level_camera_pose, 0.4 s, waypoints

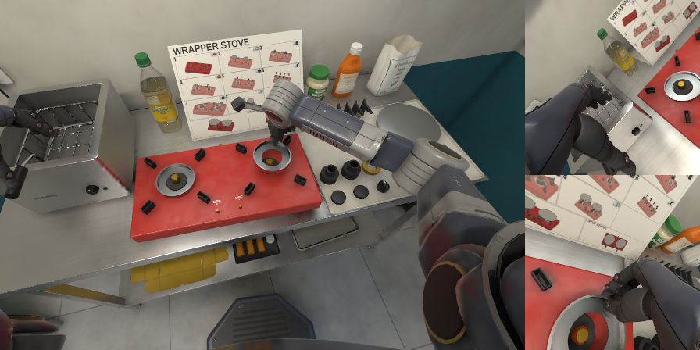R 41 553 477, -3 99 -13, 17 13 98, 0, tips 15 42 124, 25 52 125, 3 50 125, -10 43 56, -22 42 51. L -423 355 270, 0 100 0, -8 0 -100, 96, tips 15 12 123, 21 -106 124, 4 -106 125, -13 -107 122, -28 -104 102. Base. Head -7 57. Camera 666, 0 84 54, 100 0 0
R510638369497599487517513598000t500500500i500500500m500500500r500500500l500500500 L394589317500600500492500400096t500500500i500500500m500500500r500500500l500500500 B500500500 E500500

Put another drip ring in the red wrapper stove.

R508644368497599487514513598000t498518492i496490496m502492496r500499500
